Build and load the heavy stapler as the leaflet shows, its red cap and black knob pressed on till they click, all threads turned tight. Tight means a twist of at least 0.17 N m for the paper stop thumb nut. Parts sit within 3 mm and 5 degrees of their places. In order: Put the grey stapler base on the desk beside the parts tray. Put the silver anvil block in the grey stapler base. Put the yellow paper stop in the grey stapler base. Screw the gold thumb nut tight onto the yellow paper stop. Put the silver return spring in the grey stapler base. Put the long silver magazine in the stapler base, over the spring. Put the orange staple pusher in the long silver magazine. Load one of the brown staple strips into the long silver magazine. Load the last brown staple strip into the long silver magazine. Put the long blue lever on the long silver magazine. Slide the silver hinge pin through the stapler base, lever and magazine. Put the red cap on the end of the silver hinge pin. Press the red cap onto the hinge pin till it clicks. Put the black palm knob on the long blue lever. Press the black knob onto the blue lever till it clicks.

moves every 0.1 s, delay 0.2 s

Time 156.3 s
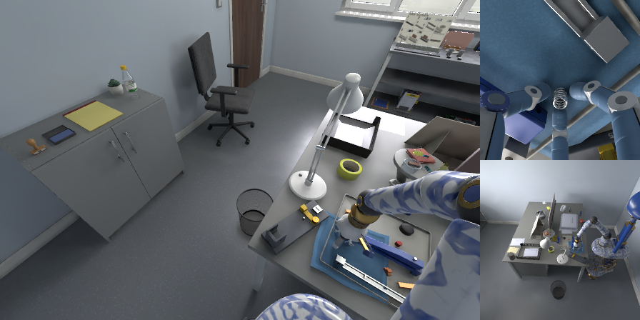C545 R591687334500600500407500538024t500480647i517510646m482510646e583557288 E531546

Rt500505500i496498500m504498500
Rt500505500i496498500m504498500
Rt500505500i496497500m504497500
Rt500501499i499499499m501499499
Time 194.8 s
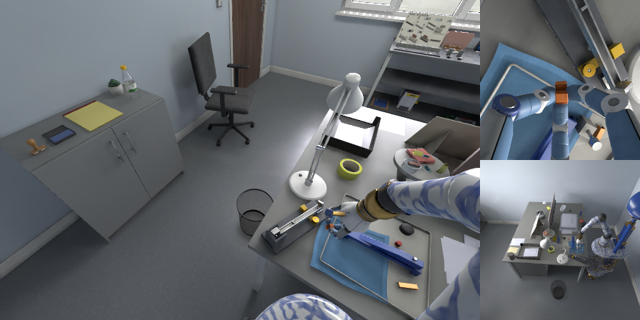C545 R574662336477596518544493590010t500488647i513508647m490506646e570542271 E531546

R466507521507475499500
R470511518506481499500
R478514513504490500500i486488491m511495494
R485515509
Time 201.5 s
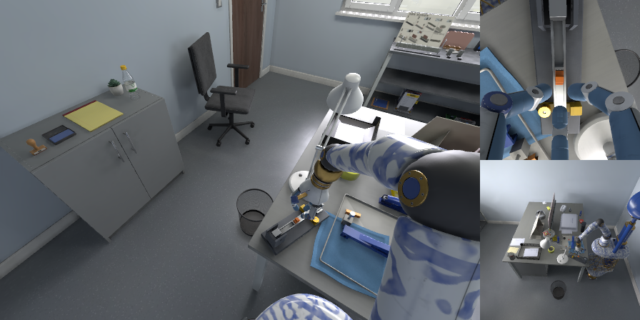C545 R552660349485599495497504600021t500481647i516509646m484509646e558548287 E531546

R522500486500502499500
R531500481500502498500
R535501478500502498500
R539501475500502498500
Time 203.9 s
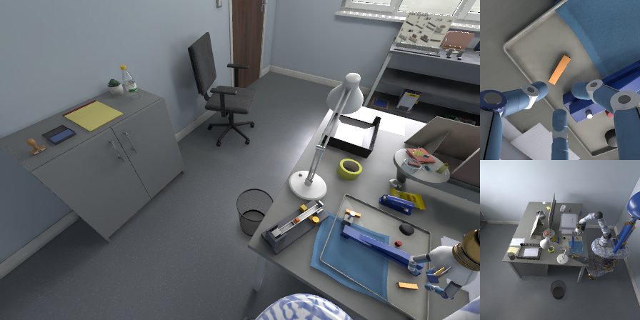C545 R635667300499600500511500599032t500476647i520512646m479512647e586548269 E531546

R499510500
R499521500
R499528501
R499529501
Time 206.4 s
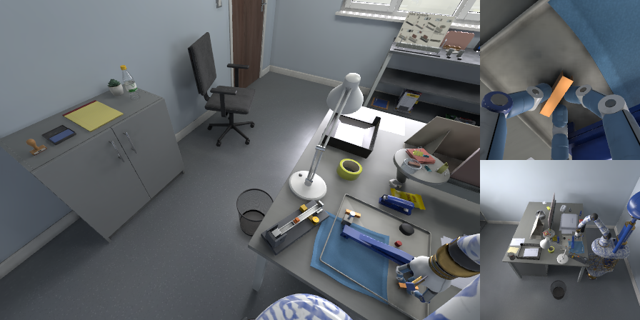C545 R634687301500600500511500599016t500481647i510507647m486508647e595557276 E531546

Rt500505498
Ri498497499m501498500
hold
hold
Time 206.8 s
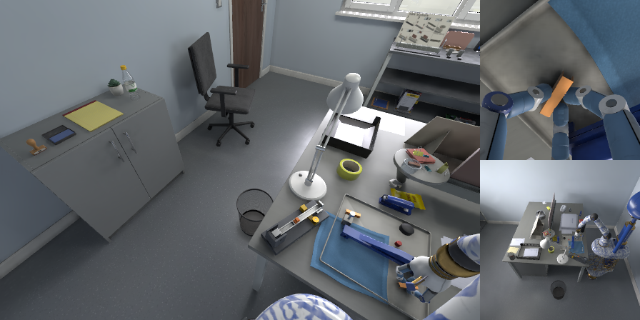C545 R634687301500600500511500599013t500482647i509507646m489507646e595557276 E531546

R500492500
R500482500i499496499m500497499
R499474499
R500473500
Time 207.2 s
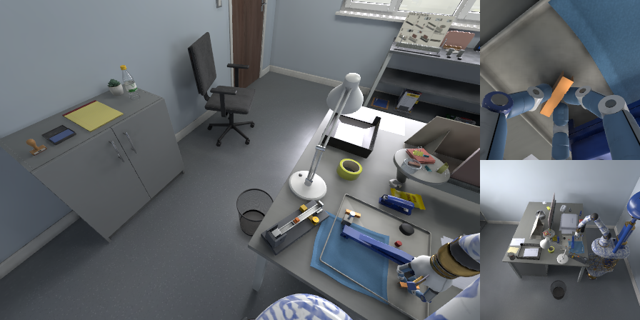C545 R634685301500600500511500599013t500482647i509507646m489508646e594556275 E531546

R500482500
hold
hold
hold
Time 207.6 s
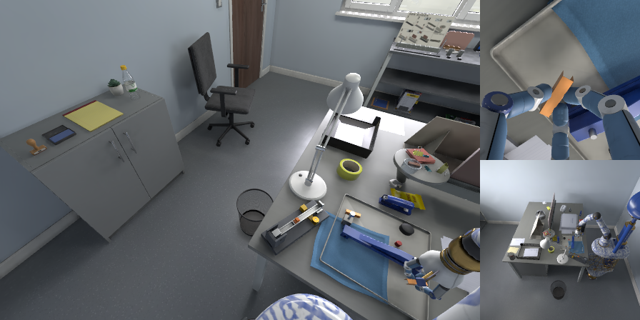C545 R634676301500600500511500599013t500482647i509507646m489507646e589551272 E531546

R500487500
R499474502500499500500
R491469509501497501500
R482472518502494501500
R473481528503491502500
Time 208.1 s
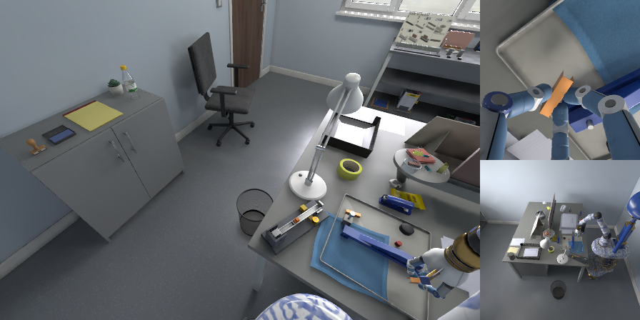C545 R634670301500600500510500599013t500482647i509507646m489507646e587549270 E531546

R466491534504488502500
R463498537504487502500
R462499537505488502500
R463500537505488502500
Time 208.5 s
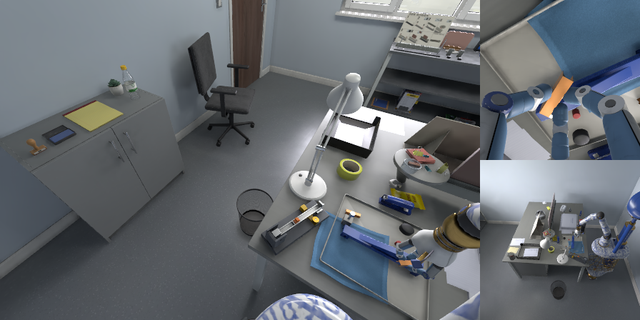C545 R622662312498600504497496600013t500482647i509507646m489507646e579545268 E531546

R463500537505488502500
R463500537505488502500
R463500538506487501500
R463500537506487501500
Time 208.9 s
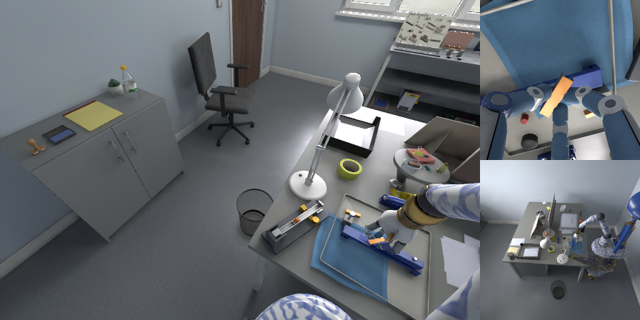C545 R605662328494599510479490597013t500482647i509507646m489507646e576544272 E531546

R462501537505488501500
R463501537505489500500
R465502535505489500500
R469505531505491501500
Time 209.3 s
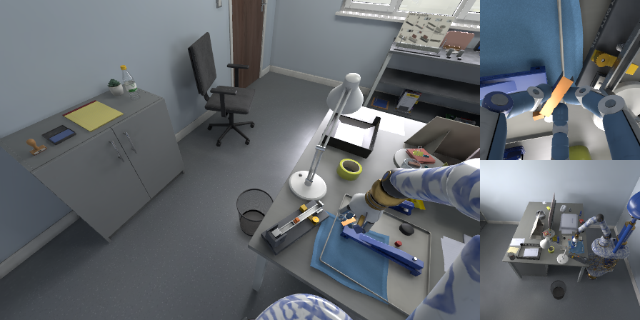C545 R588662344491598515461482591013t500482647i509507646m489507646e573546277 E531546

R473509527504493500500
R479512521502496500500
R485513515
R492508507
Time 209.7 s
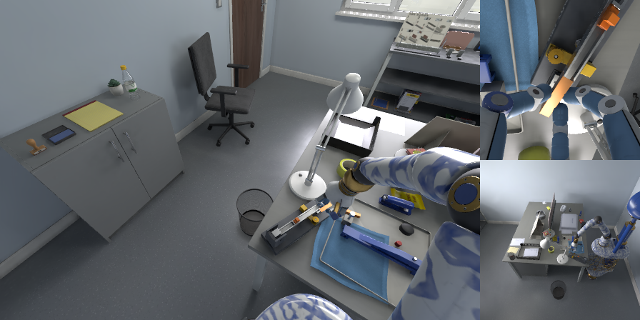C545 R574664358488597520450477583013t500482647i509507646m489507646e571550284 E531546

R497503502
R500500500501500500500
hold
hold
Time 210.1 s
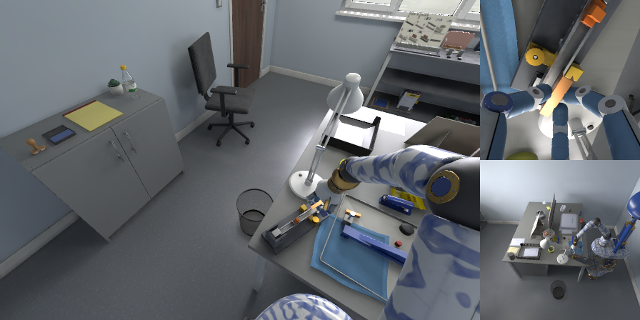C545 R570668362488597520449476582013t500482647i509507646m489507646e570552289 E531546

R500505500
R500510501
R500510501
R500507501
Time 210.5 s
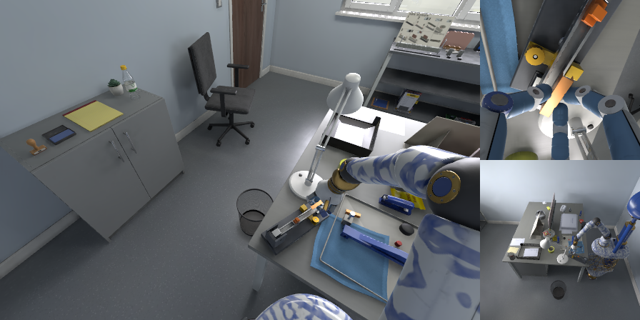C545 R570669362488597521449476582013t500482647i509507646m489507646e571553290 E531546

hold
R500501500
hold
hold
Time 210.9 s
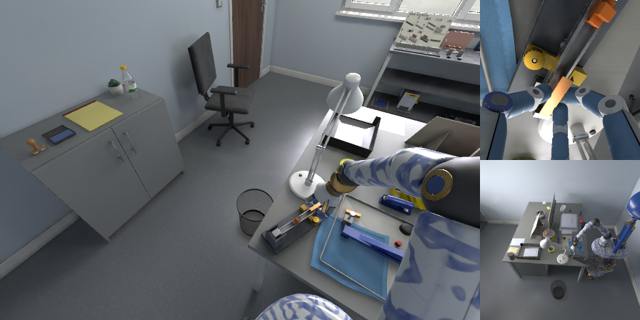C545 R570672362488597521449476582013t500482647i509507646m489507646e571554291 E531546

R500501500
hold
R500502500
R500504500
R500505500
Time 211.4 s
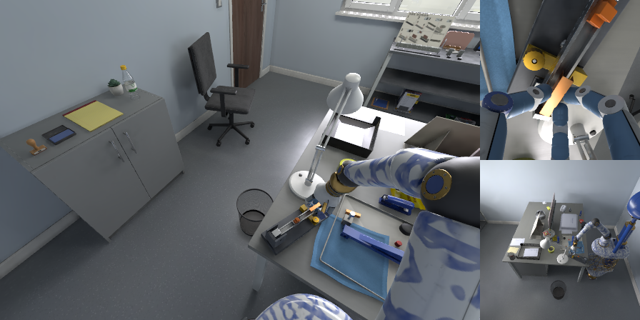C545 R570672362488597521449476582013t500482647i509507646m489507646e571555291 E531546

R500504500
R501502499
R501501499
R501501499
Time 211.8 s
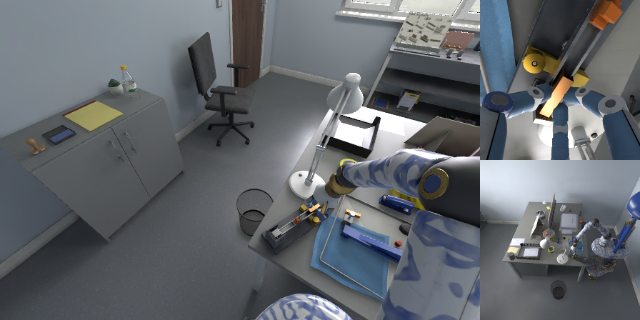C545 R570674362488597521449476582013t500482646i509507646m489507646e572555292 E531546

R501501498i497497498m503498499
hold
R501501499
R501500500498500499500
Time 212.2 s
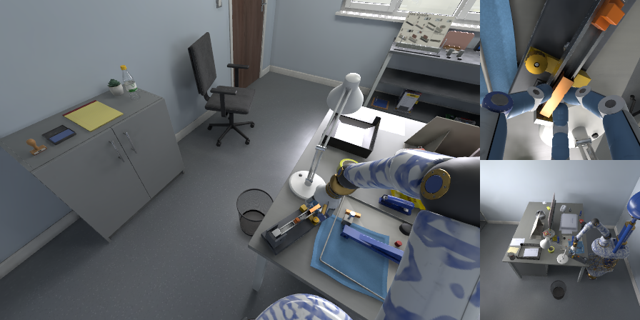C545 R570674361488597521449476582012t500482646i509507646m489507646e572555292 E531546

R502500501497500498500
R502500502497500498500
R501500502497500498500
R500501502495500497500i499496499m500497499
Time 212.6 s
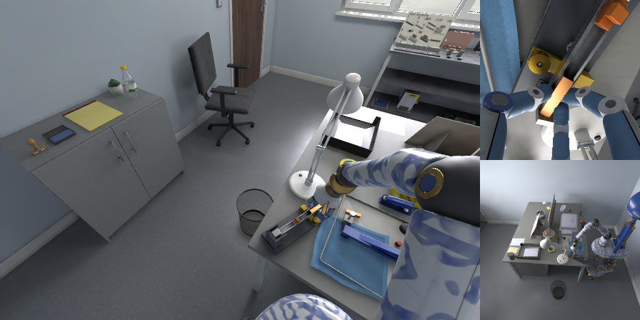C545 R571675362490598518448480583012t500482646i509507646m490508646e571556293 E531546

R500501503493500495500
R499501503491500494500
R498500502491500494500
R498501502492500495500
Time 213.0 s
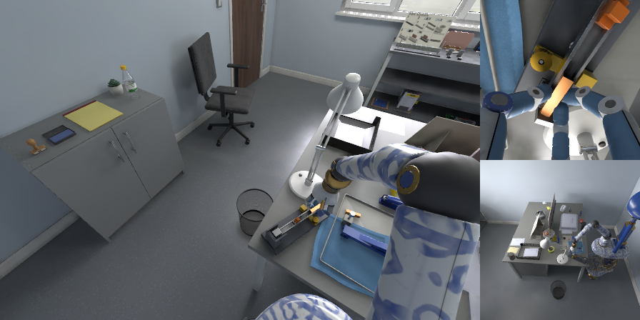C545 R571675362495599510447489584012t500482647i509507646m490507646e567557296 E531546

R499501502492500495500
R499501502
R499501502
hold
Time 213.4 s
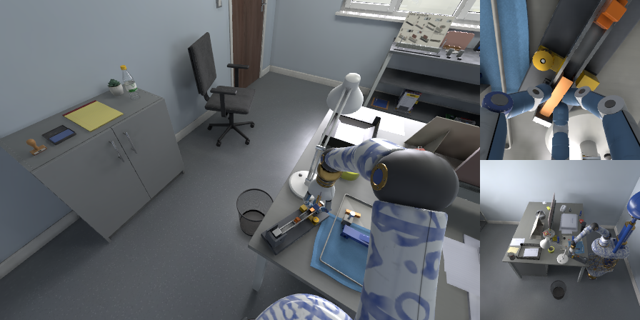C545 R570675363502600498447503585012t500482647i508506645m490507645e562561301 E531546

R499501501
Ri500498500m500497499
R500501500500500500500
hold
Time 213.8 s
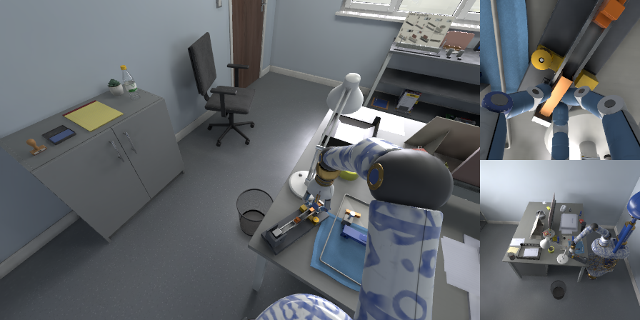C545 R570675363503600497447504585012t500481647i508506645m490507645e561562302 E531546

hold
Rt500504499m500498500
Rt500501500i500499500m500499500
Rt500499500i501500500m499500500
Ri501501500m499501500
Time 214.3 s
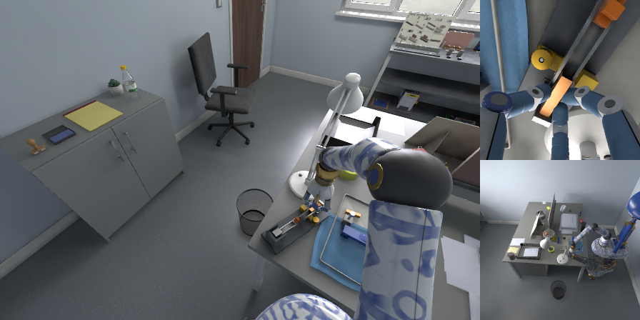C545 R570675363503600497447504585012t500481647i508506645m489507645e561562302 E531546

Rt500499499i502502500m498501500
Rt500498499i503502500m497502500
Rt500495500i509505501m492504501
Rt500495500i513506502m490505502
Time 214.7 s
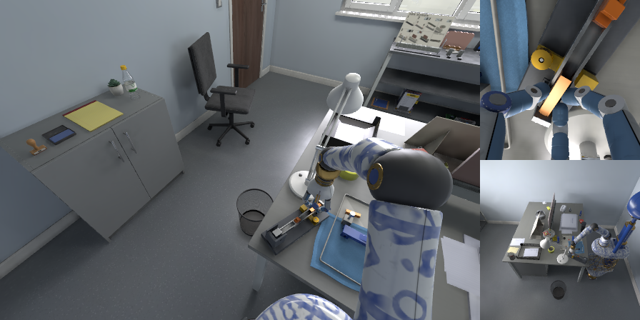C545 R570675363503600497447504585014t500479647i509506645m489507645e561562302 E531546

Rt500498500i514507502m489506502
Rt500501500i512506502m491505502
R500499500t500502500i504502501m494503501
R500494500t500502500i499499500m501500500
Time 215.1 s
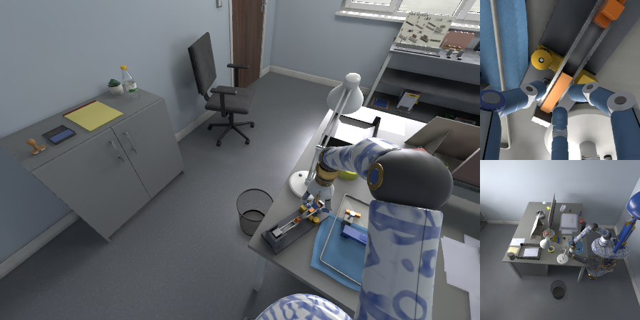C545 R570675363503600497447504585030t500474647i519511646m482510646e561562302 E531546

R500488500i497498500
R500481500i497498500m503498500
R500477500e494490492
R500473500
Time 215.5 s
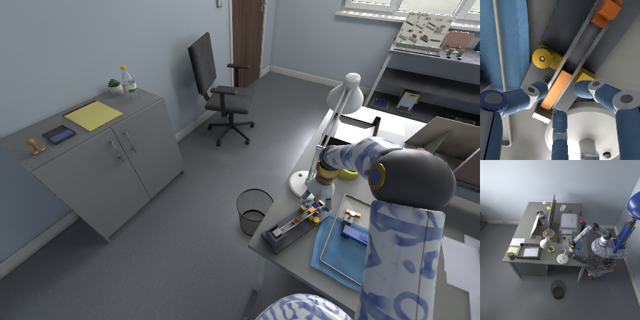C545 R570673363503600497447504585034t500476647i522513647m478513647e561560301 E531546

R500473501
R500482500
R500494500
hold
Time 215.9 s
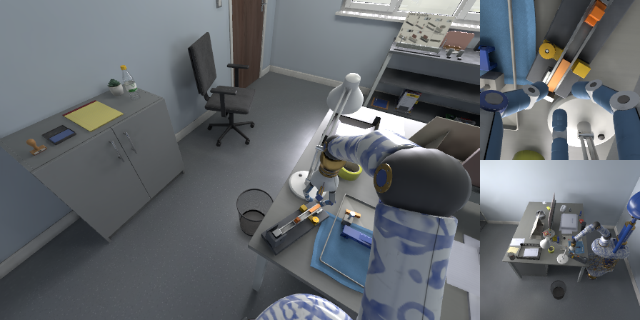C545 R570661364503600498447503585031t500477647i520512647m480511647e559555296 E531546

hold
R512500500500508500500t500497500i502501500m498501500
R525501500501517500500m498502500
R535501500501523500500
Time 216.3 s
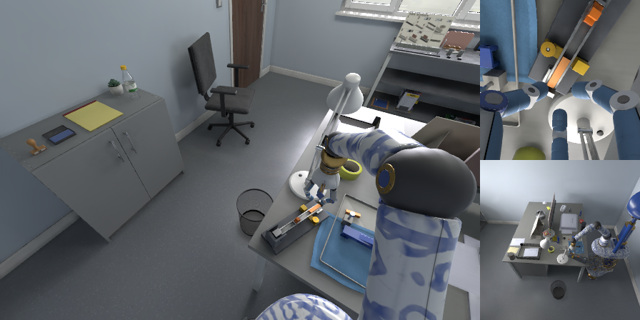C545 R571660364503600497448504585031t500477647i520512647m480511647e560556296 E531546

R540501500501526500500
R544501500502529500500i501501500
R547501500502531500500
R547502500501530500500
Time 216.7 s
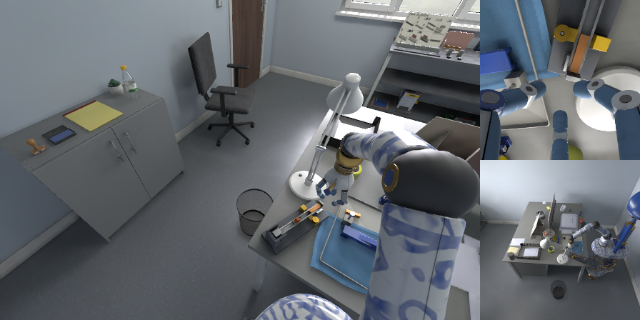C545 R584661364501600497476503597036t500474647i522513647m478513647e564558298 E531546

R546503501501529499500
R541504500502526499500
R535506499501521500500
R526511500501512500500
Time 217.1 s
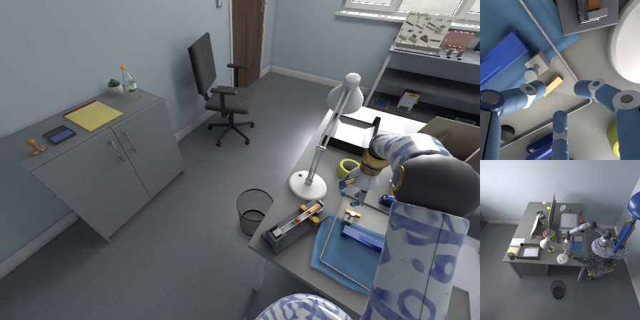C545 R604662365500600499521501598036t500474647i523513647m478513647e571563300 E531546

R518514501501505500500
R509509500
R503503499500500499500
hold
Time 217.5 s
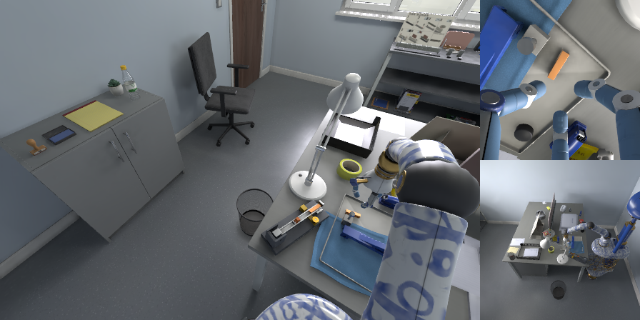C545 R616666365499600500541500591036t500474647i523513647m478513647e577569303 E531546

hold
R498510500
R497521499
R496527499
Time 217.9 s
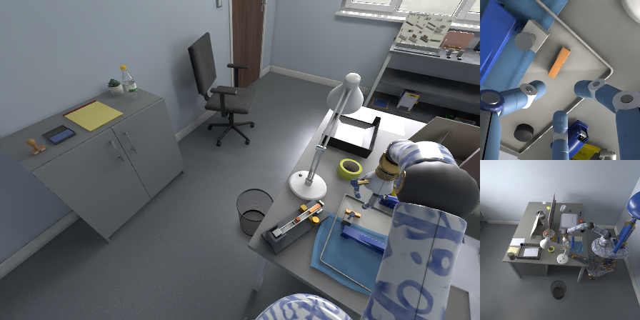C545 R617667365500600500541500591036t500474647i523513647m478513647e577569303 E531546

R497529498
R498527499
R499524499
R499518499
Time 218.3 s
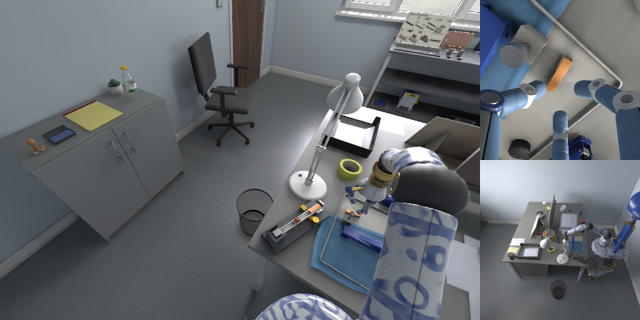C545 R615678364500600500541500591036t500474647i523513647m478513647e578573306 E531546

R500513499
R500507500
hold
hold
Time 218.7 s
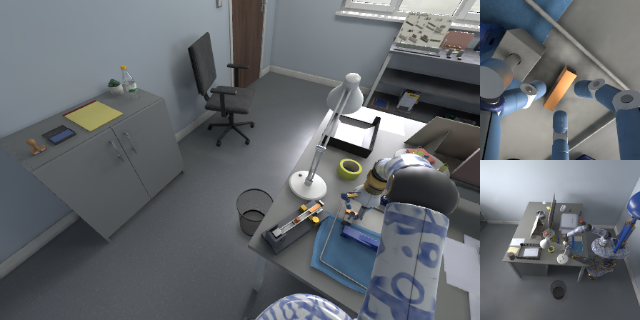C545 R615687364500600500542500591036t500474647i523513647m478513647e579577308 E531546

hold
Rt500506500i496497500m504497500
hold
Ri496497500m504497500
Rt500506500i495497500m505497500
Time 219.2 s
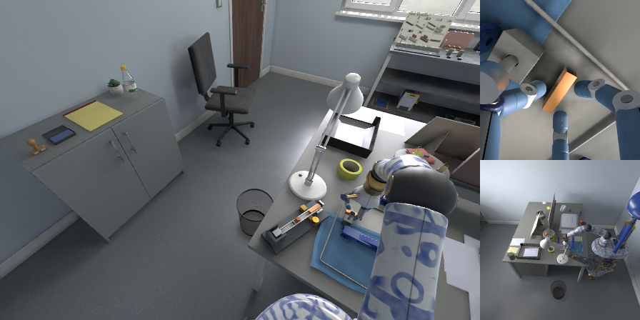C545 R615687364500600500542500591033t500476647i521512647m479512647e579577308 E531546

Rt500505500i495498500m505497500
Rt500506500i495498500m505497500
Rt500501500i495497500m505497500
Ri495496499m500500499
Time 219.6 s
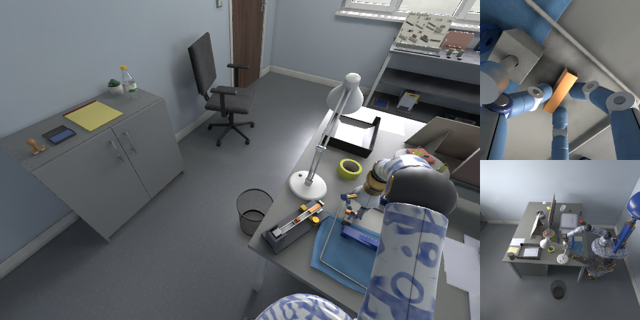C545 R615687364500600500542500591022t500482647i517510647m483510647e579577308 E531546

Ri495496499
Ri495496499
Rt500504498i498498499m502498499
Rt500506497i497497497m505496498
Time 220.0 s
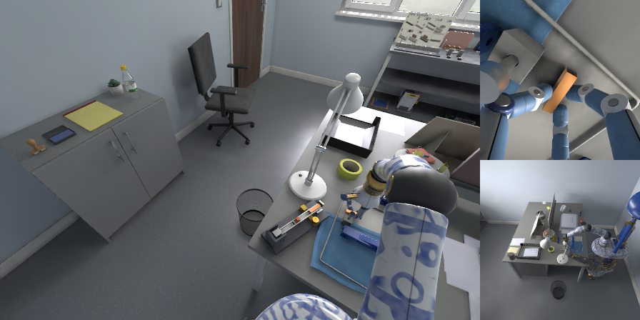C545 R615687364500600500542500591017t500482648i512508647m486509647e579577308 E531546

hold
Rt500505498m504497499
Ri498496499m502498500
hold
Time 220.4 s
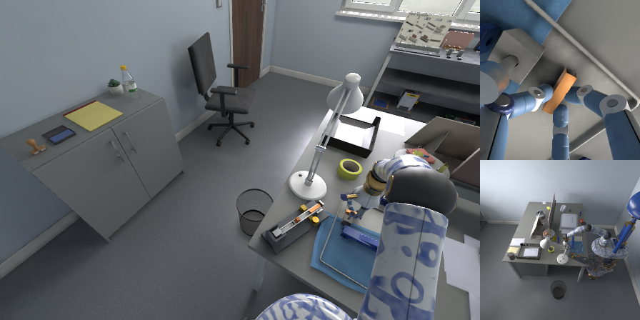C545 R615687364500600500542500591014t500483647i511508646m487508646e579577308 E531546

hold
R500491500m501497499
R500482500
R500475500
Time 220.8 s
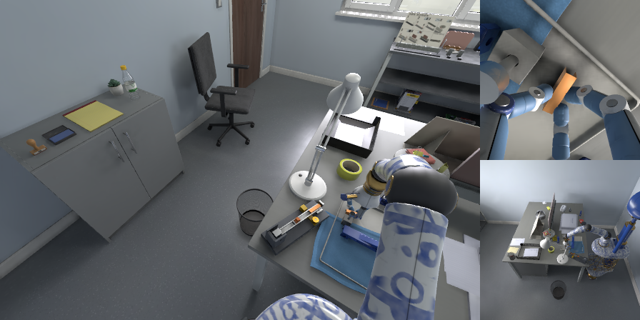C545 R615687364500600500542500591014t500483647i511508646m488508646e579577308 E531546

R500473500i499496498
R500481500
hold
hold
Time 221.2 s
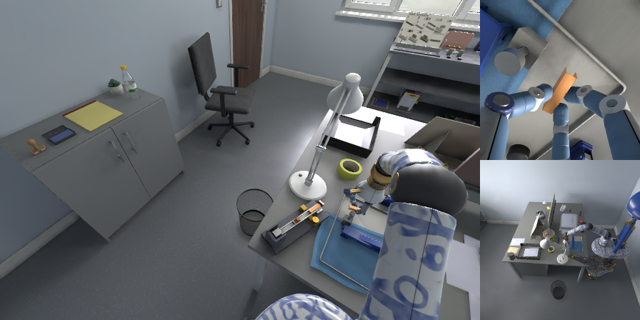C545 R615676364500600500541500591014t500482647i511507646m488508646e577572305 E531546

hold
R500486500
R498472500500499500500
R486468497502493500500
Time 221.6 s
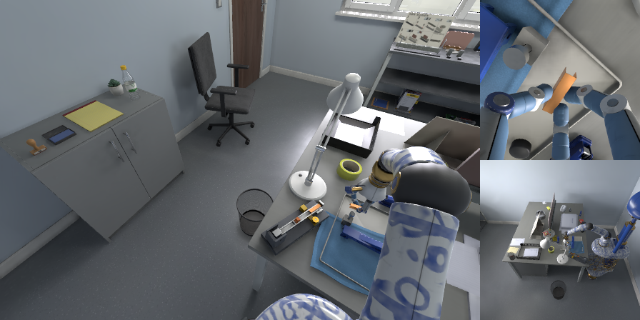C545 R615676364500600500541500591014t500482647i511507646m488508646e577572305 E531546

R472473495505485500500
R458482493507477498500
R449491492508472497500
R445497492509470496500
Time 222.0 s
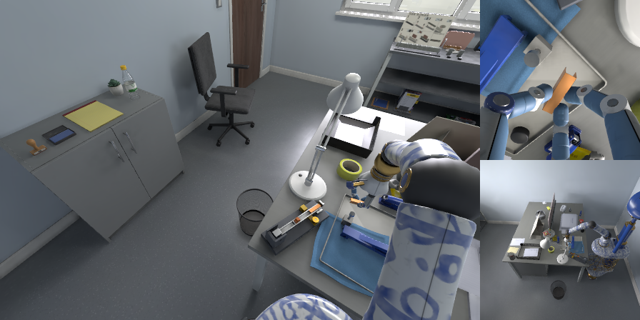C545 R609664363500600504531496595014t500482647i511507646m488508646e573562299 E531546

R445499492509471495500
R446500492508472494500
R448501492507472493500
R452503492507475494500
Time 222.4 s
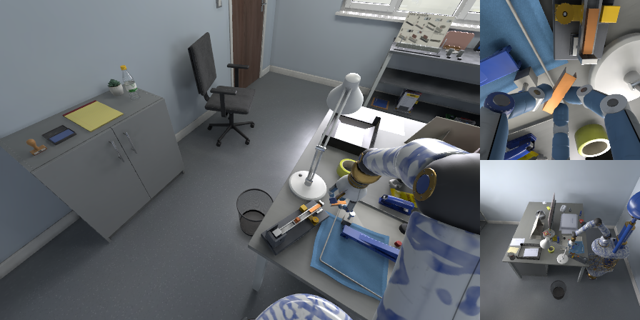C545 R586662360503598518488482598014t500482647i511507646m488508646e564550287 E531546

R458506493506481495500
R469510495503489497500
R478513497501495498500
R489509499500498500500
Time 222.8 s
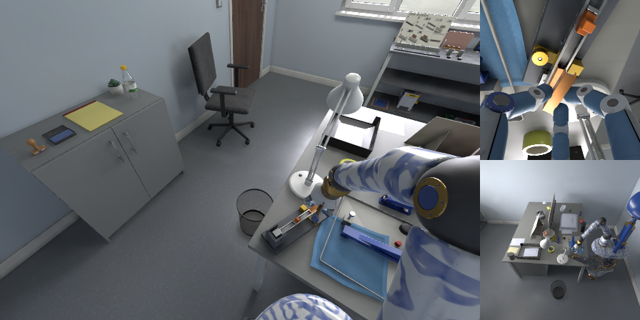C545 R564664356504595531450475583014t500482647i511507646m488508646e555545282 E531546

hold
hold
R500505500500502498500
R500508500501504496500
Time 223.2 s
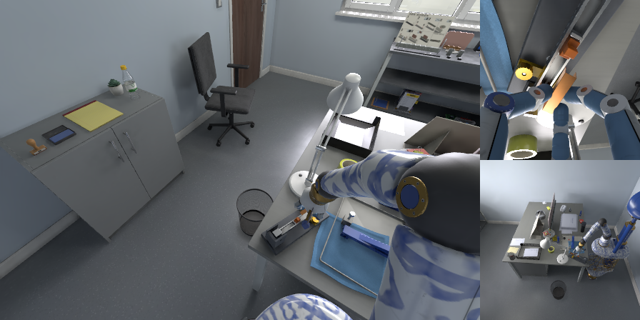C545 R559667355503595531448475582014t500482647i511507646m488508646e554545283 E531546

R500507500501503497500
R501505500
R501503500500501499500
R500501500
